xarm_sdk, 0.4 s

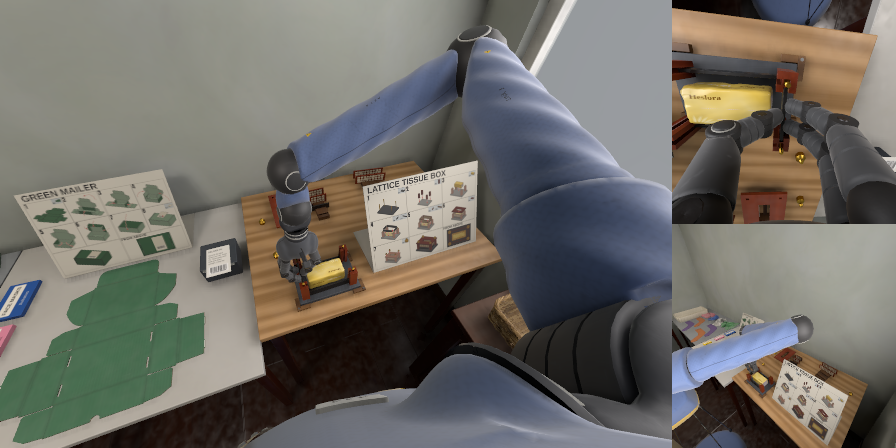R 545 -59 921, 0 6 -100, -2 100 6, 0, tips 0 -12 176, 15 10 178, -15 9 178. Base. Head -19 48. Camera 132 -31 1586, 63 -22 -75, -33 -94 0
arm.set_servo_cartesian([545.5, -59.0, 920.6, 176.4, 0.1, -178.9])
arm.set_gripper_position(0)
arm.move_thumb(0.0, -12.3, 175.8)
arm.move_index(15.2, 9.7, 177.9)
arm.move_middle(-15.2, 9.0, 177.9)
base.move(0.0, 0.0, 0.0)
head.move(-19.3, 47.9)

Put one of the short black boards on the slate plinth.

arm.set_servo_cartesian([545.1, -58.9, 918.0, 176.3, 0.1, -179.0])
arm.set_gripper_position(2)
arm.move_thumb(0.0, 0.4, 170.7)
arm.move_index(15.2, -1.1, 173.3)
arm.move_middle(-15.2, -2.8, 172.9)
